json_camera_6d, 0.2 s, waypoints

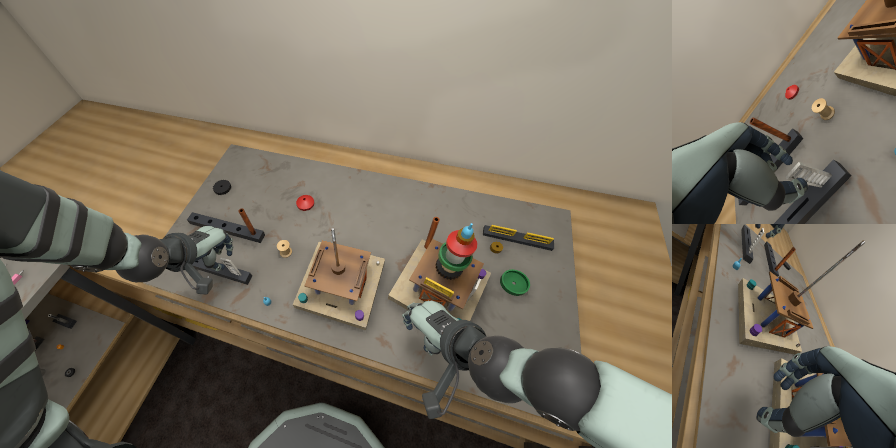R 150 197 557, 7 55 83, -44 -73 52, 32, tips 13 17 105, 20 62 105, 5 62 105, -8 34 55. L -233 73 657, 7 55 83, -32 80 -50, 11, tips 13 -23 104, 13 -56 105, 5 -37 62, -8 -34 56. Base. Camera 675, -7 -55 -83
{"right": {"position": [0.150, 0.197, 0.557], "rotation": [-0.897, 0.400, -0.189, -0.437, -0.732, 0.523], "gripper": 0.032, "thumb": [0.013, 0.017, 0.105], "index": [0.020, 0.062, 0.105], "middle": [0.005, 0.062, 0.105], "ring": [-0.008, 0.034, 0.055]}, "left": {"position": [-0.233, 0.073, 0.657], "rotation": [0.945, 0.233, -0.229, -0.320, 0.802, -0.505], "gripper": 0.011, "thumb": [0.013, -0.023, 0.104], "index": [0.013, -0.056, 0.105], "middle": [0.005, -0.037, 0.062], "ring": [-0.008, -0.034, 0.056]}, "base": [0.000, 0.000, 0.000]}

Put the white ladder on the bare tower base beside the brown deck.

{"right": {"position": [0.150, 0.197, 0.557], "rotation": [-0.897, 0.400, -0.189, -0.437, -0.732, 0.522], "gripper": 0.032, "thumb": [0.013, 0.017, 0.105], "index": [0.020, 0.061, 0.105], "middle": [0.005, 0.062, 0.105], "ring": [-0.008, 0.034, 0.055]}, "left": {"position": [-0.233, 0.073, 0.657], "rotation": [0.945, 0.233, -0.229, -0.320, 0.802, -0.505], "gripper": 0.006, "thumb": [0.013, -0.026, 0.104], "index": [0.013, -0.053, 0.105], "middle": [0.005, -0.037, 0.062], "ring": [-0.008, -0.034, 0.055]}, "base": [0.000, 0.000, 0.000]}
